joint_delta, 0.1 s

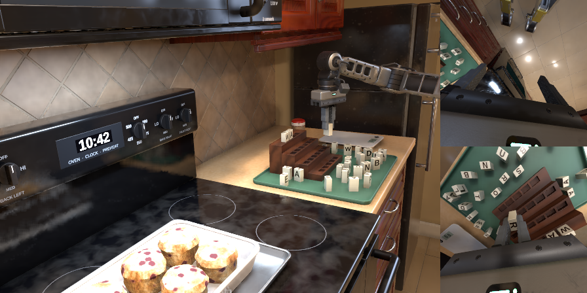R joints 96 84 -78 95 -87 107 -94, 373 -480 151, 0 1 -100, 96 27 0, 15. L joints 127 14 -83 103 -51 96 -86, 280 -12 276, 0 0 -100, 0 100 0, 110. Torso joints 424. Camera 1006 612 470, -22 -93 -29, -97 25 -6

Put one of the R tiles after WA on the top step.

R527451467361464491664485 L498501499502499498501500 T502
